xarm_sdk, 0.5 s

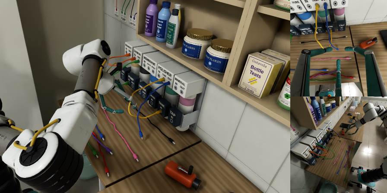R 526 -263 249, 62 -2 -79, -48 -80 -35, 50, tips 0 -31 199, 27 16 200, -27 15 199. Base. Camera 126 -899 780, 51 67 -54, 82 -57 8
arm.set_servo_cartesian([525.7, -263.4, 248.8, -156.0, -30.5, -43.5])
arm.set_gripper_position(243)
arm.move_thumb(0.0, -31.4, 199.3)
arm.move_index(27.1, 15.6, 199.7)
arm.move_middle(-27.5, 15.5, 199.5)
base.move(0.0, 0.0, 0.0)

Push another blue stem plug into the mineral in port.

arm.set_servo_cartesian([510.8, -263.3, 245.4, -157.8, -27.7, -42.2])
arm.set_gripper_position(245)
arm.move_thumb(0.0, -31.6, 199.3)
arm.move_index(26.8, 15.3, 199.3)
arm.move_middle(-27.6, 15.4, 199.5)
